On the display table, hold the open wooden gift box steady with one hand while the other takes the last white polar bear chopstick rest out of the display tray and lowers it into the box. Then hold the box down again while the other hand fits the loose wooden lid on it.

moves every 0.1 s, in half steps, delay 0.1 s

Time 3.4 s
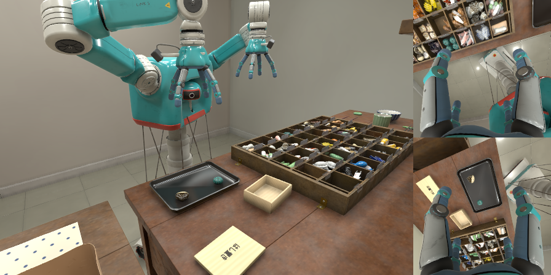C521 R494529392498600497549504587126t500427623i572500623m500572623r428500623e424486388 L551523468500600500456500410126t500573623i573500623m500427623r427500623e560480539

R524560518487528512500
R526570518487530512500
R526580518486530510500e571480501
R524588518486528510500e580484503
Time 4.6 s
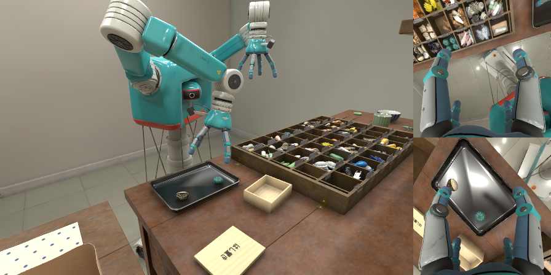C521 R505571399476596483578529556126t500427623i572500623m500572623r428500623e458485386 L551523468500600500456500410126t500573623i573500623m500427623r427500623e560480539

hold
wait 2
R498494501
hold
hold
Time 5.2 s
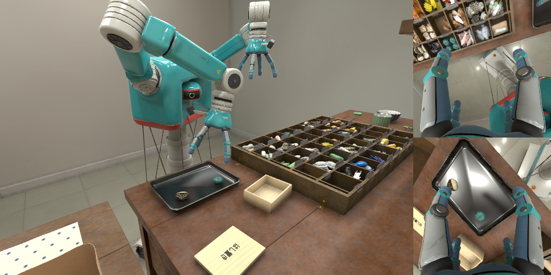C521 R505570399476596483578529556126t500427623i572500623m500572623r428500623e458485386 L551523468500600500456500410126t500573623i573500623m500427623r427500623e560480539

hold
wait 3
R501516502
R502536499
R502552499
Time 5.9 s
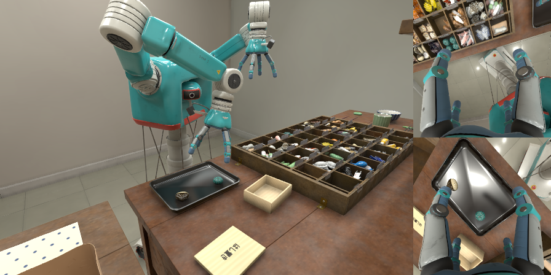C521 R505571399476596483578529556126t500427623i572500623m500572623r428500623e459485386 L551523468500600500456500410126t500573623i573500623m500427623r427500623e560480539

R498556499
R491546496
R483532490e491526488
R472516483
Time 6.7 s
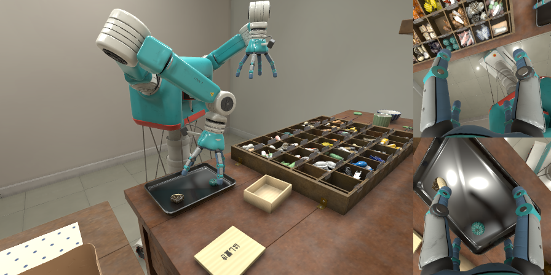C521 R499585394476596483578529556126t500427623i572500623m500574622r428500623e455493383 L551522468500600500456500410126t500573623i573500623m500427623r427500623e560480539

R462498475e450514491
R462498475m500497501e450516493
R464496475
R467494478
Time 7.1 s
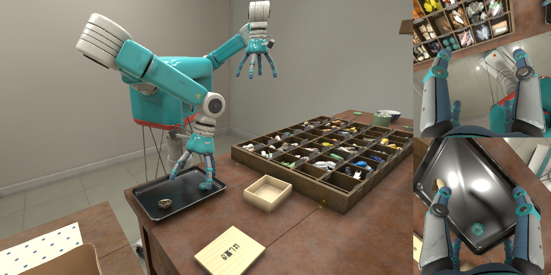C521 R491585389476596483578529556126t500427623i572500623m500574622r428500623e445495381 L551523468500600500456500410126t500573623i573500623m500427623r427500623e560480539

R474492482m500497501
R487484491
R500478500
R504484505m500499501
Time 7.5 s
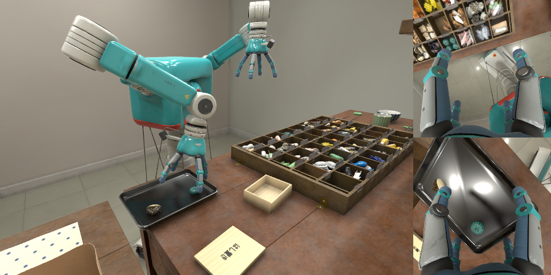C521 R486584385476596483578529556126t500427623i572500623m500572623r428500623e438496381 L551522468500600500456500410126t500573623i573500623m500427623r427500623e560480539

Rm500501500
hold
hold
R502482499t500503501i496500501m500497501r504500501
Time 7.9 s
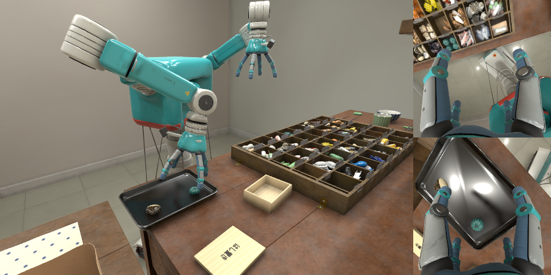C521 R486582385476596483578529556126t500427623i572500623m500572624r428500623e438495382 L551522468500600500456500410126t500573623i573500623m500427623r427500623e560480539

R508468498t500509503i486500504m500487504r514500504
R533462493503498495500t500504501i495500502m500495502r505500502
R561466488506494492500t500510502i486500503m500485503r514500503
R586478483508492490500t500498499i502500499m500502499r498500499
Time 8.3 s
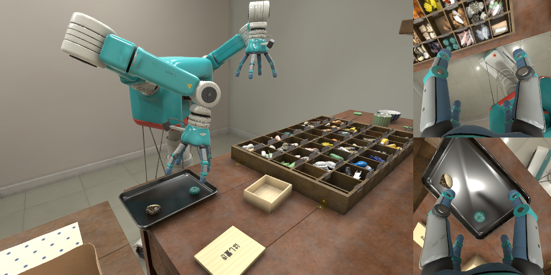C521 R491576384478596484578527557118t500433625i564500626m500565626r436500626e438494382 L551522468500600500456500410126t500573623i573500623m500427623r427500623e560480539

R601492481509492489500t500505501i491500501m500492501r509500501e571494501
R602498480511492487500t500493498i510500497m500510497r490500497e576498504
R604498478509492487500t500495498m500509497
R602498478509492487500i510500497r490500497
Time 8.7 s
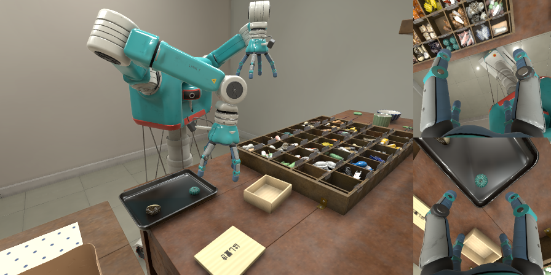C521 R513575380487599491576516563116t500434625i563500626m500563626r437500626e451493382 L551522468500600500456500410126t500573623i573500623m500427623r427500623e560479539

R602498478511492487500
R596498480509492487500m500502499
R588498482507492488500
R565496486506494490500e549516513
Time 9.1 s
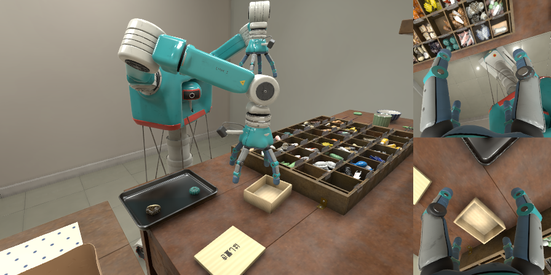C521 R535575376496600497573505569126t500430623i570500623m500570624r430500623e467497384 L551523468500600500456500410126t500573623i573500623m500427623r427500623e560480539

R541496491
R519496495501500496500
hold
hold
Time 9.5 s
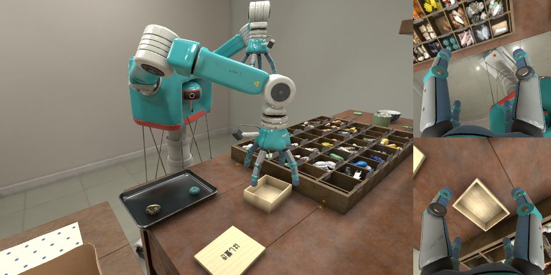C521 R543575374500600500571500570126t500430623i570500623m500570623r430500623e475500386 L551522468500600500456500410126t500573623i573500623m500427623r427500623e560480539

R498496501
hold
hold
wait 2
R499512502
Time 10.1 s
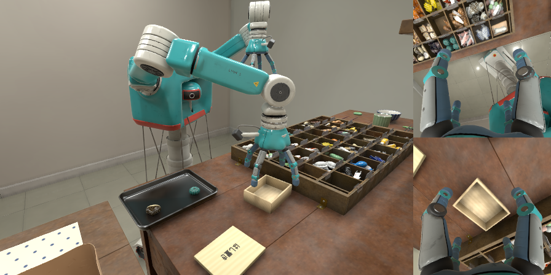C521 R543575374500600500571500570126t500430623i570500623m500570623r430500623e474500386 L551522468500600500456500410126t500573623i573500623m500427623r427500623e560480539

R501526502
R500540500
R500544500
R499540502
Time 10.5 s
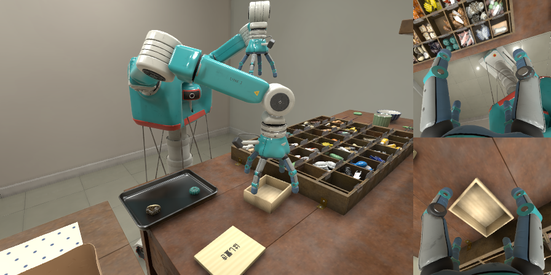C521 R543581374500600500572500570126t500430623i570500623m500570623r430500623e476503386 L551523468500600500456500410126t500573623i573500623m500427623r427500623e560480539

R498530501
R498516501
hold
hold
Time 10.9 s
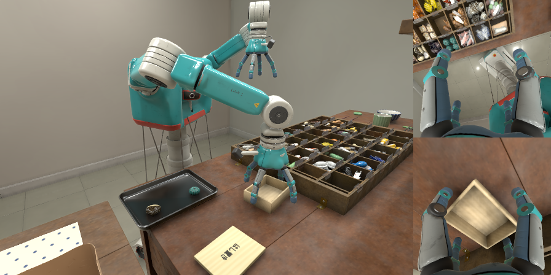C521 R543587374500600500572500570126t500430623i570500623m500570623r430500623e477507386 L551523468500600500456500410126t500573623i573500623m500427623r427500623e560480539

hold
R498500501t500509500i492500500m500492500r508500500
R498504501t500513500i488500500m500489500r511500500
Rm500489500r511500500
Rt500508499i490500499m500490499r510500499
Rt500496501i489500500m500502500r511500500
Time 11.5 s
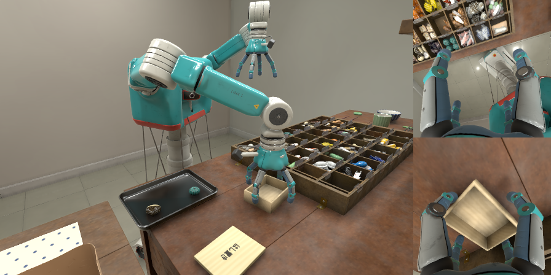C521 R543588374500600500571500570109t500440623i560500624m500562623r440500624e477508386 L551523468500600500456500410126t500573623i573500623m500427623r427500623e560480539

Rt500494500i489500499r511500499
Ri488500500r512500500 Lt500507497i505500498m500495498r493500497
Ri489500500r512500500 Lt500519489r483500491
Rt500509501i494500500m500489501r506500500 Lt500524483r482500490
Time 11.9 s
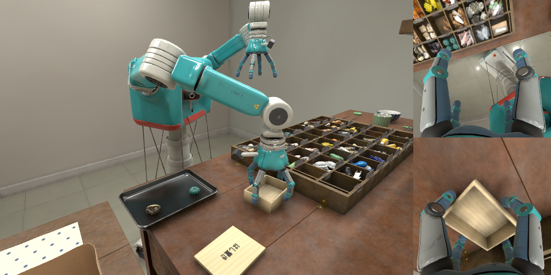C521 R543588374500600500572500570116t500435623i548500623m500564623r452500623e477508386 L551522468500600500456500410126t500574623i573500623m500427623r426500623e560480539

Rt500516501i487500499m500480501r513500499 Lt500519485r486500490
Rt500521501i479500497m500473501r521500497 Li501500499m500499499r491500493
Rt500517501 Lr494500494
Lr494500494
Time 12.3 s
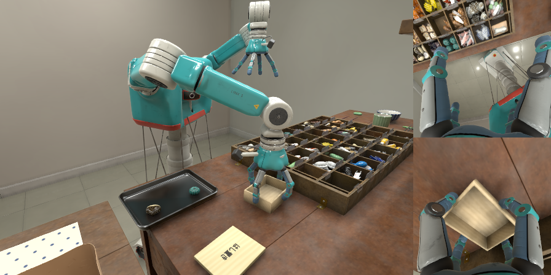C521 R543588374500600500572500570107t500440623i546500623m500560623r454500623e477508386 L551523468500600500456500410126t500597606i577500621m500423621r409500613e560480539

Lr494500494
Lr494500494
Lr494500494
Lr494500494
Lr494500494
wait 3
L497496503
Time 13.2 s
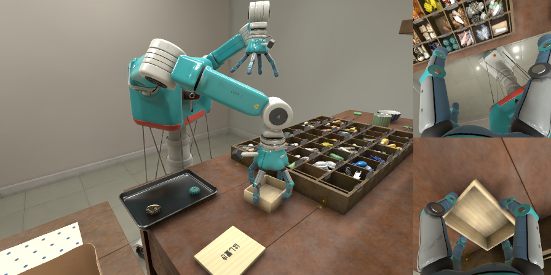C521 R543588374500600500572500570107t500440623i545500623m500560624r454500623e477508386 L551523468500600500456500410126t500598605i578500621m500422621r402500607e560480539

L497494503
hold
hold
hold
Le494488502
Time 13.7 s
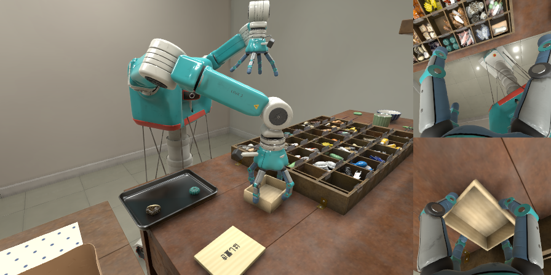C521 R543588374500600500572500570107t500440623i545500623m500560624r455500623e477508386 L551522468500600500456500410126t500598605i578500621m500422621r402500607e560479539

Le485470504
L496496499e475460507
Le469458506
Ri480501497r520501497 Le466458505
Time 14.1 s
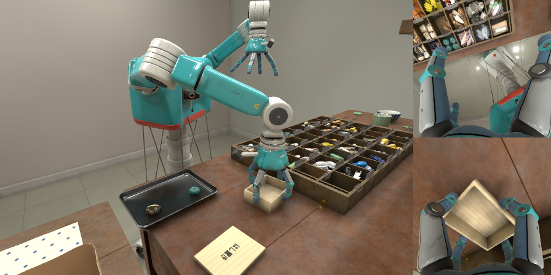C521 R543588374500600500571500570107t500440623i545500623m500560624r454500623e477507386 L551522468500600501456501410126t500598605i578500621m500422621r402500607e557474540

Ri480501497r520501497 Lr498500498e466460503
Ri480501497r520501497 Le463462500
Ri480501497r520501497 Le460466498
R498494501i480502497r520502497 L494500500498498501500r500500499e465472499
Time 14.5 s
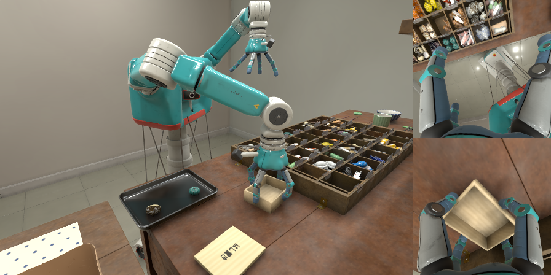C521 R543588374500600500571500570107t500440623i545500623m500560624r454500623e477507386 L551522468500600501456501410126t500598605i578500621m500422621r401500606e549466541

R499476502500498500500i480502497r520502497 L486508495489494507500e486482510
R494458508500496500500i480502497r520502497 L479520493483488513500
R476450527500488500500i480502497r520502497 L473528491478484516500r497500497
R457454547500478500500i480502497r520502497e454456492 L468532488474482518500r496500496
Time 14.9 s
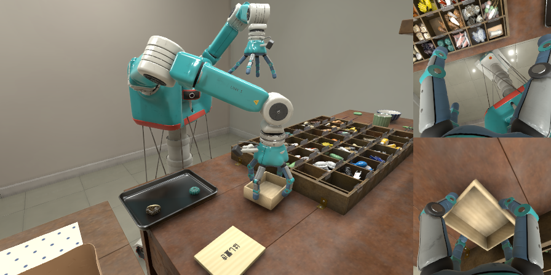C521 R543584375500600500570500571107t500440623i545500623m500560624r454500623e476505386 L549525467496600494460493409126t500598605i578500621m500422621r403500608e546462542

R442470561500470500500i480502497r520502497e448458491 L465530487474480518500
R433486572500464500500i480502497r520502497 L466532489474480519500r499500499
R431496575501462502500i480502497r520502497 L468532488474482519500
R432498577502464501500i480502497r520502497 L468534488474482518500
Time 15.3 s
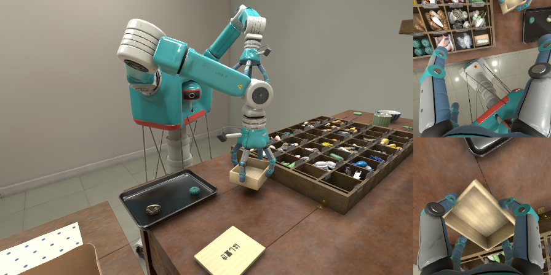C521 R532578387500600499554500584107t500440623i545500623m500560624r455500623e465497384 L542532464484595474476471407126t500598605i578500621m500422621r400500605e551462548

R432496577502464499500i480502497r520502497 L468532488474480518500
R430496577500462500500i480502497r520502497 L467532486474480519500
R432496579501462502500i480502497r520502497e471486500 L467532486472480520500
R434498578502464501500i480502497r520502497 L467536486472480518500
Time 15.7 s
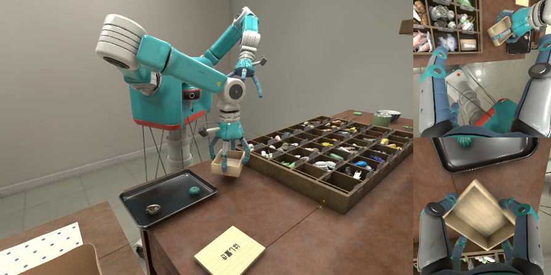C521 R517578403500600499529501596107t500440623i545500623m500560624r455500623e455495382 L534539460477586454494452413126t500598605i578500621m500422621r400500605e554464551

R437506573502466499500i480502497r520502497 L468534488474482518500
R445516563502470499500i480502497r520502497 L465534487474482518500
R465532539501482502500i480503497r520503497 L467534484474480518500
R486542516i480503497r520503497 L467534484472480518500
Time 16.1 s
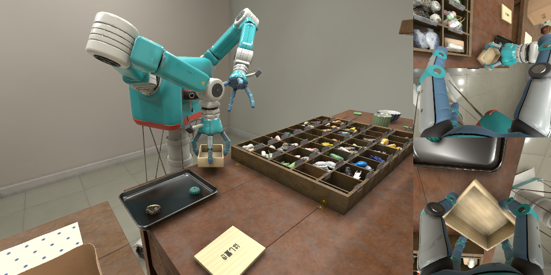C521 R504580418501600500504500600107t500440623i545500623m500560624r455500623e451494382 L527547457474571435514436424126t500598605i578500621m500422621r400500605e555465549

R497536503i480503497r520503497 L467532484472482520500
R500524500i480503497r520503497 L467534486474482519500
R500510500i480503496m500475500r520503496 L468534488474480518500
Ri480503496r520503496 L467534486474480518500
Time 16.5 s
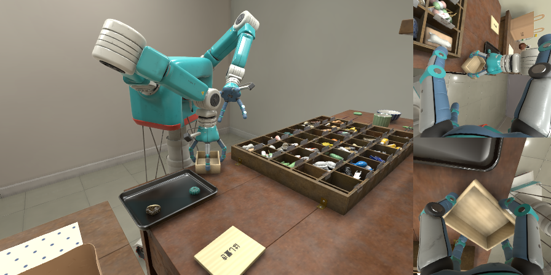C521 R503588420500600500502500600107t500440623i545500623m500560624r455500623e454498381 L520554454475553419533426441126t500598605i578500621m500422621r400500605e553470540

Ri480503497r520503497 L467534484474480518500e520580453
Ri480503497r520503497 L467534484472480518500e523594454
Ri480503497r520503497 L467536486472480518500e512598453
Ri480503497r520503497 L465534487474482518500e507604459
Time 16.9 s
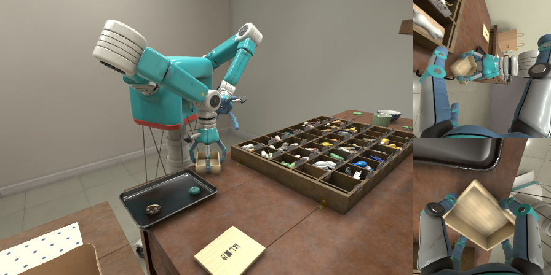C521 R503588420500600500502500600107t500440623i545500623m500560624r455500623e455498381 L514562450482534408551423462126t500598605i578500621m500422621r400500605e556486530

Ri480503497r520503497e501494502 L465534485474482518500e511620464
Ri480503497r520503497 L467534486474482518500e506628476
Ri480503497r520503497 L470532488476482517500e494618479
Ri480503497r520503497 L474526488479486514500e491602488
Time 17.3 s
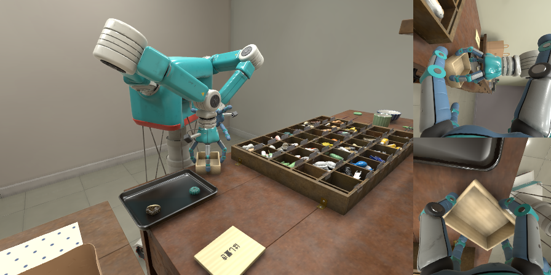C521 R503588420500600500502500600107t500440623i545500623m500560624r455500623e455498381 L506569447492513401565426485126t500598605i578500621m500422621r400500605e557510522

Ri480503497r520503497 L484512494488492508500e495560497
Ri480503497r520504497 Le501522502
Ri480504497r520504497
Ri480504497r520504497
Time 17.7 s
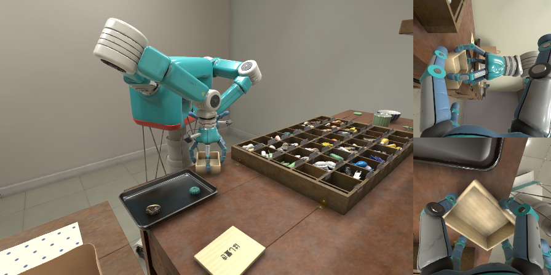C521 R503588420500600500502500600107t500440623i545500623m500560624r455500623e455497381 L503572445499503400571429497126t500598605i578500621m500422621r400500605e556524521

Rt500516501i485503499m500476500r515503499
Rt500511502i494503500m500482502r506503501
Rt500502502i517502502m500494503r483502502
Rt500492501i537501494m500506501r463501494
Rt500490500i543500489m500511499r457500489
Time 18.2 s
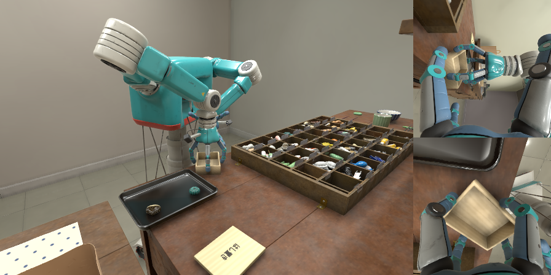C521 R503588420500600500502500600109t500439624i552500625m500561624r448500625e455497381 L503572446498503400571429496126t500598605i578500621m500422621r400500605e556524521

Ri535500485m500511498r469500488
Rt500495499i519500489r484500491
Rt500496499i511500492r491500493
Ri505500496r492500494
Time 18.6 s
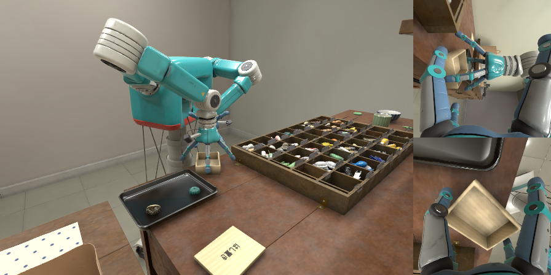C521 R503588420500600500502500600126t500429624i592500612m500572623r411500614e455497381 L503572446498503400571429496126t500598605i578500621m500422621r400500605e556524521

R498494501t500505500i504500497m500494500r494500495
R500476500t500512500m500487500
R504454501499498498500t500512500
R513430503499494498500t500510500m500489500
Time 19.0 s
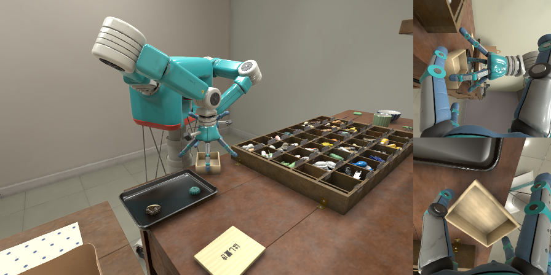C521 R503585420500600500502500600115t500435624i597500608m500564623r405500610e454497381 L503572445498503400571429496126t500598605i578500621m500422621r400500605e556524521

R526420505500490500500t500507500m500488500
R556436509500478500500t500506500m500488500
R581462515500468500500t500505500m500488500
R592480518500464500500t500506500m500488500e585490522
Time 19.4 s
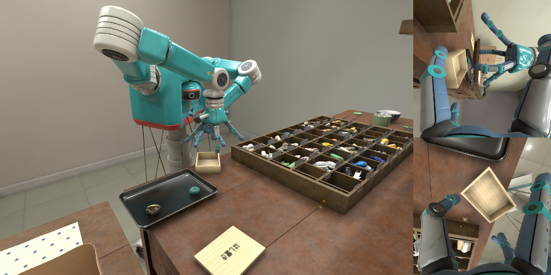C521 R512572421500600500490500599093t500444624i597500608m500551623r407500611e454491383 L503572446498503400571429496126t500598605i578500621m500422621r400500605e556524521

R589488521500462500500t500507500m500488500e584492527
R577494531500462500500t500508500m500488500
R565498540500462500500t500508500m500488500
R554500552499462498500t500508500m500488500
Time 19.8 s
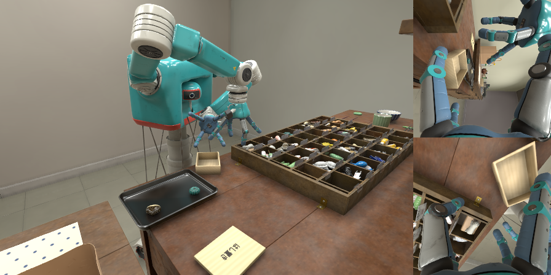C521 R530570427499600500462500593072t500452624i597500608m500538623r407500611e472490389 L503572446498503400571429496126t500598605i578500621m500422621r400500605e556524521

R542500561499462498500t500508500m500488500
R528504573500462500500t500512500m500488500
R519506578502464499500t500512500m500487500e556502539
R514506567502472499500t500513500m500489500
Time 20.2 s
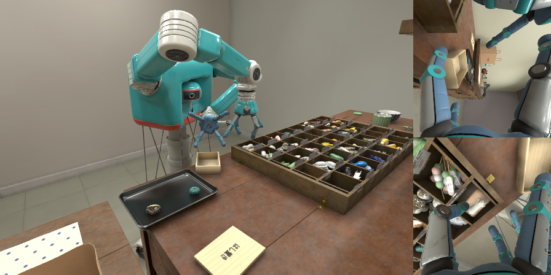C521 R538571441499600500438500578047t500464624i597500608m500524624r407500611e486492395 L503572445498503400571429496126t500598605i578500621m500422621r400500605e556524521

R509502549499480498500t500514499m500494499
R503500526499488498500t500513499m500495499
Rt500507499
Rt500508496i498500502m500484493r498500499 L498498501
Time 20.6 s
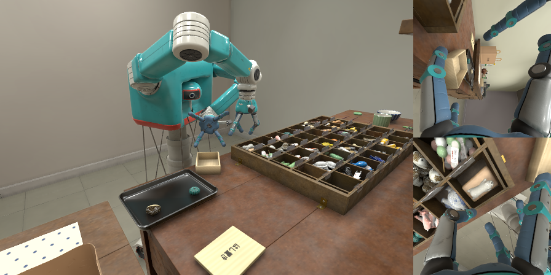C521 R540572449500600500428500569023t500480623i597500608m500516623r407500611e493492401 L503572446498503400571429496126t500598605i578500621m500422621r400500605e556524521

Rt500503500i499500500m500499500r497500497
Rt500503501
Rr498500498
Rt500502499m500497499
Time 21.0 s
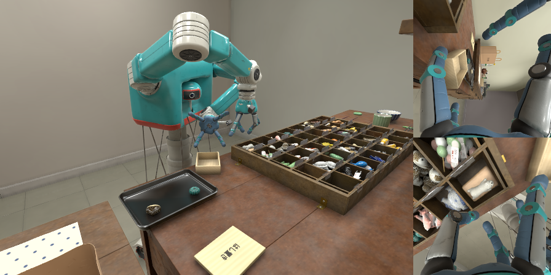C521 R540572449500600500428500570015t500484623i594500611m500512622r405500609e493492401 L503572445498503400571429496126t500598605i578500621m500422621r400500605e556524521

Rt500512493i501500499m500482490r504500503
Rt500501500i502500498m500502501r499500500
Ri502500498
Ri502500498
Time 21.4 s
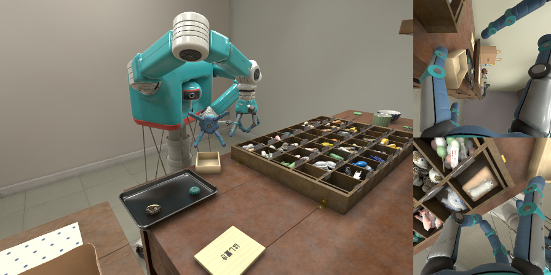C521 R540572449500600500428500570003t500490620i592500612m500506619r405500610e493492401 L503572445498503400571429496126t500598605i578500621m500422621r400500605e556524521

Ri502500498
hold
R499498498
R502506483502500501500
R503514464
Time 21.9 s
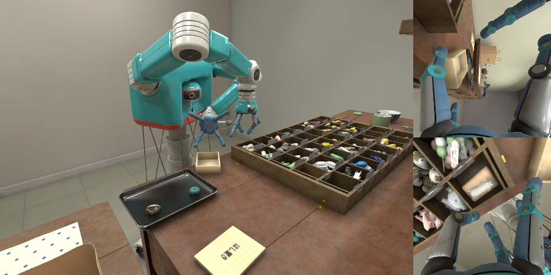C521 R540572449500600500428500570015t500486623i590500614m500515623r403500608e493492401 L503572446498503400571429496126t500598605i578500621m500422621r400500605e556524521

R505520451503500503500
R507524448503498503500 L498498499
R503528466505490503500 L495504489
R500528484504480501500 L492512477e493528498
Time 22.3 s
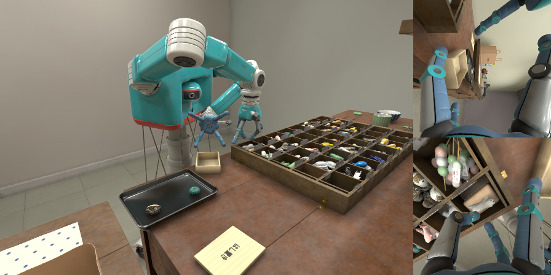C521 R541576440498600502428497569016t500486623i590500614m500515623r403500608e490497396 L503572445498503400571429496126t500598605i578500621m500422621r400500605e556524521

R499520496502472499500 L492516469500498500500e497544503
R500514500498468499500 L492514469e498550507
R500508500496464499500 L493512467e495544505
R498506501496462499500 L494508464e489530499
